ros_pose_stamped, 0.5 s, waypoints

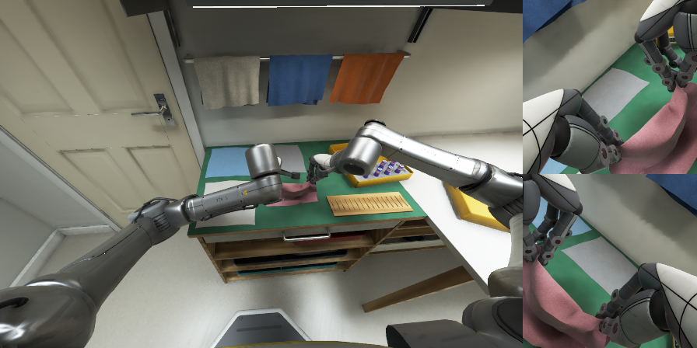R 562 -227 80, 3 4 -100, 98 21 3, 0, tips 19 51 132, 28 58 137, 6 64 133, -11 56 132. L 563 -82 81, 3 -4 -100, -96 26 -4, 0, tips 18 -47 134, 27 -58 137, 6 -61 132, -11 -55 132. Base. Head -4 45. Camera 136 -7 563, 70 -4 -71, -6 -100 0
right_pose: {position: {x: 0.5624, y: -0.2272, z: 0.0797}, orientation: {x: -0.628, y: -0.778, z: -0.022, w: 0.001}}
right_gripper: {position: 0.0000}
right_thumb: {thumb_x: 0.0187, thumb_y: 0.0507, thumb_z: 0.1322}
right_index: {index_x: 0.0280, index_y: 0.0585, index_z: 0.1370}
right_middle: {middle_x: 0.0062, middle_y: 0.0640, middle_z: 0.1326}
right_ring: {ring_x: -0.0112, ring_y: 0.0556, ring_z: 0.1315}
left_pose: {position: {x: 0.5626, y: -0.0822, z: 0.0812}, orientation: {x: 0.607, y: -0.794, z: 0.025, w: 0.001}}
left_gripper: {position: 0.0000}
left_thumb: {thumb_x: 0.0180, thumb_y: -0.0474, thumb_z: 0.1340}
left_index: {index_x: 0.0271, index_y: -0.0576, index_z: 0.1368}
left_middle: {middle_x: 0.0057, middle_y: -0.0611, middle_z: 0.1318}
left_ring: {ring_x: -0.0114, ring_y: -0.0548, ring_z: 0.1316}
base: {forward: 0.0000, left: 0.0000, turn_left: 0.000}
head: {pan: -0.064, tilt: 0.792}

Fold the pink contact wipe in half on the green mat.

right_pose: {position: {x: 0.5895, y: -0.2272, z: 0.0544}, orientation: {x: -0.628, y: -0.778, z: -0.019, w: 0.007}}
right_thumb: {thumb_x: 0.0216, thumb_y: 0.0769, thumb_z: 0.1181}
right_index: {index_x: 0.0194, index_y: 0.0330, index_z: 0.1253}
right_middle: {middle_x: 0.0062, middle_y: 0.0624, middle_z: 0.1317}
right_ring: {ring_x: -0.0112, ring_y: 0.0560, ring_z: 0.1315}
left_pose: {position: {x: 0.5903, y: -0.0815, z: 0.0556}, orientation: {x: 0.607, y: -0.794, z: 0.021, w: 0.005}}
left_thumb: {thumb_x: 0.0220, thumb_y: -0.0794, thumb_z: 0.1170}
left_index: {index_x: 0.0194, index_y: -0.0329, index_z: 0.1251}
left_middle: {middle_x: 0.0056, middle_y: -0.0607, middle_z: 0.1312}
base: {forward: 0.0000, left: 0.0002, turn_left: 0.000}
